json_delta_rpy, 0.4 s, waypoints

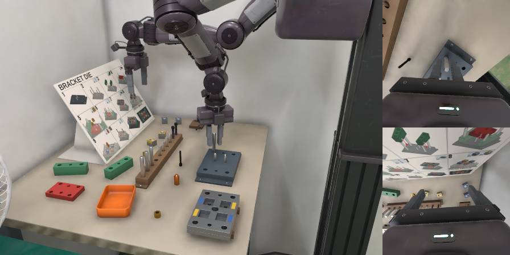R 649 -225 188, 0 0 -100, 0 -100 0, 110. L 308 -67 63, 1 0 -100, -87 -50 -1, 24. Camera 109 883 531, 26 -88 -39, -96 -28 -1

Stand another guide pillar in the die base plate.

{"right": {"position": {"x": 0.5, "y": -1.1, "z": -0.5}, "rotation": {"roll": 0.0, "pitch": 0.0, "yaw": -0.1}}, "left": {"position": {"x": 0.9, "y": 0.4, "z": 41.1}, "rotation": {"roll": 0.1, "pitch": 0.1, "yaw": 0.0}}}
